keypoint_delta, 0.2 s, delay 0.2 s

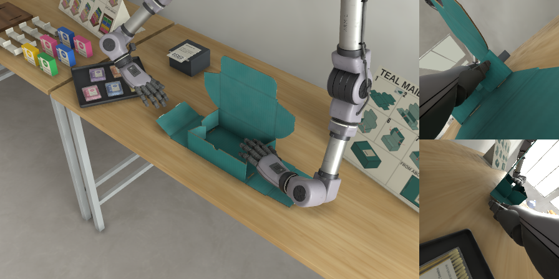R -232 1084 1422, 4 100 -4, 79 -6 -61, 29, tips 55 104 74, 30 143 97, 5 153 102, -20 145 97, -44 122 85. L 157 1102 1067, -42 79 44, 40 60 -70, 30, tips 57 -103 74, 30 -143 97, 5 -154 102, -20 -145 98, -44 -120 87. Base. Camera 1915, 0 67 74, 100 0 0

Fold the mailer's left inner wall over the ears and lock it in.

R516522489498501504505500499t501499500i500500500m500501499r500500500l500500500 L502513511497496499509518479t495498501i498519517m500500500r500501500l502504505 B500500500
